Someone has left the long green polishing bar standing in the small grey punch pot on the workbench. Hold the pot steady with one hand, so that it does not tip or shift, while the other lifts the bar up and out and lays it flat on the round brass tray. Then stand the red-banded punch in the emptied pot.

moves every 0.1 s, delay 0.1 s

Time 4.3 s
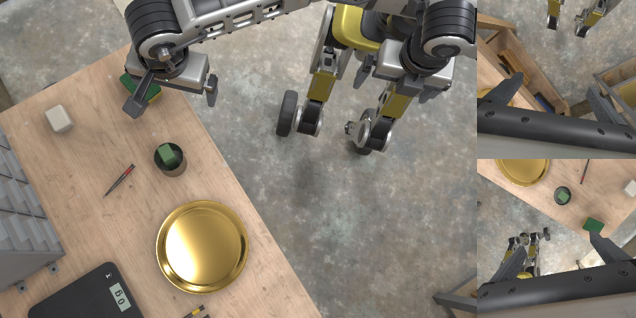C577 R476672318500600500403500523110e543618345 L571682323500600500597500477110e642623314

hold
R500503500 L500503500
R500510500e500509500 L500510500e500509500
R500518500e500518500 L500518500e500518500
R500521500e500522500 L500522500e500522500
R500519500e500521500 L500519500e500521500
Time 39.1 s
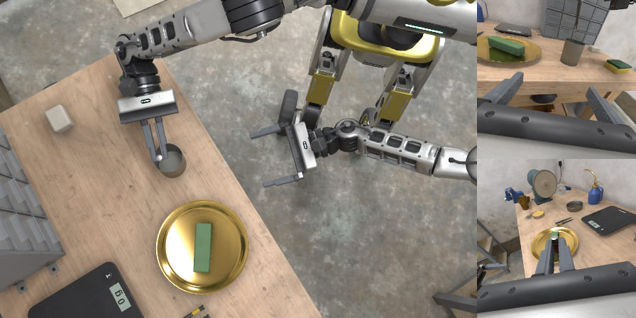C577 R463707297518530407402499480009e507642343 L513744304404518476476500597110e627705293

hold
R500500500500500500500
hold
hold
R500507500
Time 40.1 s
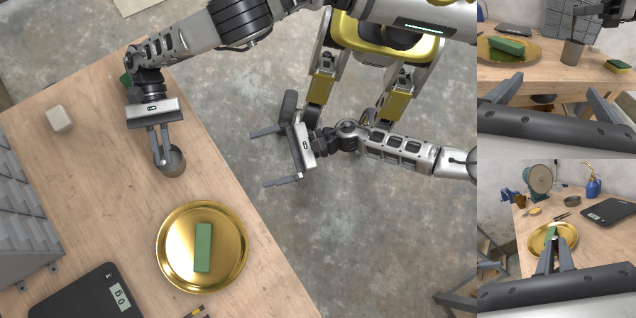C577 R464721296518530406402500481009e501650341 L513744304405518476476500597110e627705293

R500526501
R500518500
R500511500
R500507500
hold
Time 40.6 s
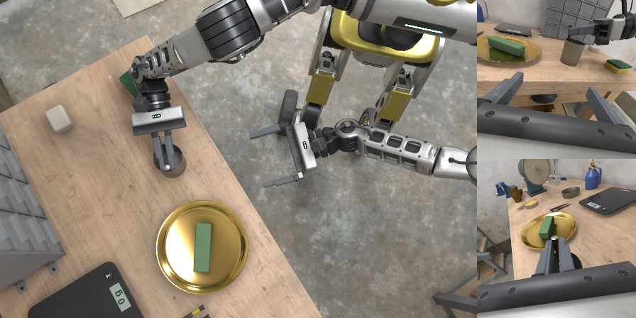C577 R464730296517531406402500482009e497656339 L513744304405518476476500597110e627705293

hold
hold
R500500500500500500531
hold
hold
hold
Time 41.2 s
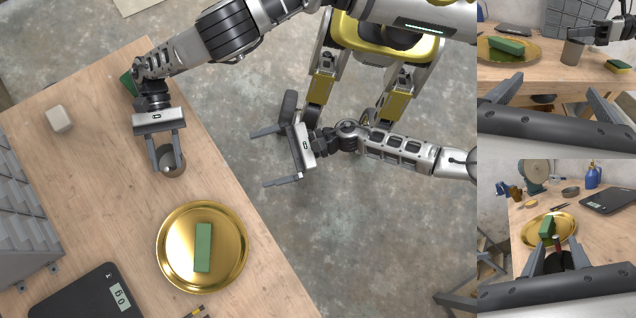C577 R464730296517530406402500482040e497656339 L513744304404518476476500597110e627705293

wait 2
R500498503
R499496507
R498491513
R496486518
R496480520500499500526
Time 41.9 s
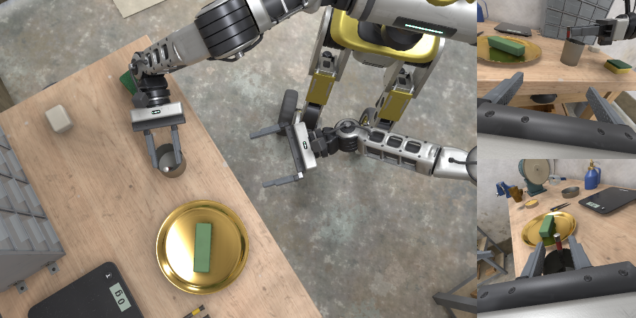C577 R463727300517531406402500482040e497654341 L513744304404518476476500597110e627705293

R497473518
R498466514500500500540
R498463512500500500530
R498466510500500500525
R498475508
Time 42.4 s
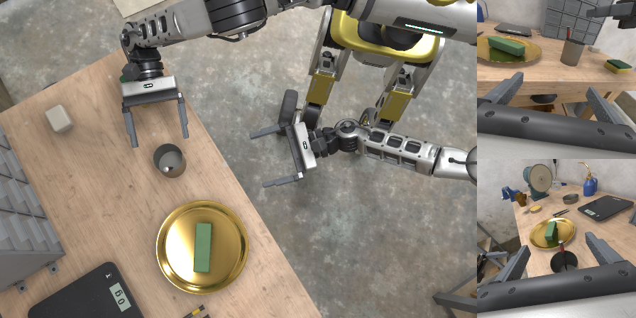C577 R461711309518531406402500481109e502643346 L513744304404518476476500597110e627705293

R499485504
R500494501
R500498500
hold
hold
